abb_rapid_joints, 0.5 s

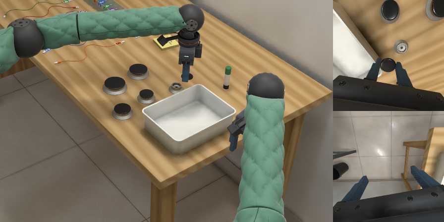R joints 113 68 -100 100 -80 100 -148, 736 -502 184, 0 0 -100, 0 100 0, 110. L joints 95 5 -88 50 92 -95 -11, 999 -77 98, 0 0 -100, 83 56 0, 37. Torso joints 468. Camera -206 -969 1150, 61 49 -63, 65 -76 4
T_ROB_R: MoveAbsJ [113.4,67.8,-99.7,100.1,-79.6,100.0,-147.6], vmax, fine, tool0;
T_ROB_R: g_MoveTo 110.0;
T_ROB_L: MoveAbsJ [95.3,5.0,-87.8,49.7,91.9,-94.8,-11.1], vmax, fine, tool0;
T_ROB_L: g_MoveTo 37.2;
Set_torso [467.7];

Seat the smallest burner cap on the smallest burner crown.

T_ROB_R: MoveAbsJ [113.3,67.9,-99.8,100.1,-79.7,99.8,-147.7], vmax, fine, tool0;
T_ROB_L: MoveAbsJ [92.9,8.5,-87.7,50.8,90.2,-93.4,-13.6], vmax, fine, tool0;
T_ROB_L: g_MoveTo 29.1;
Set_torso [469.7];
